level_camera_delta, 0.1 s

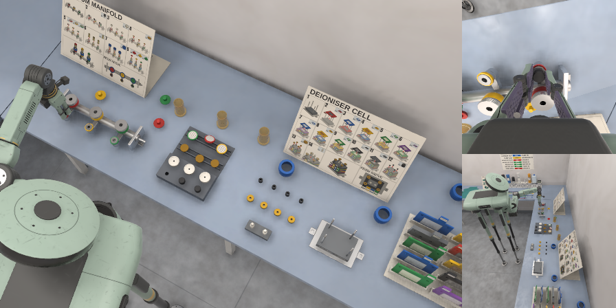R -669 1690 913, 0 100 1, -79 0 61, 21. Base. Camera 1771, -2 92 40, 100 2 0

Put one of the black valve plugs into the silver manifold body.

R500500500500500500516 B500500500
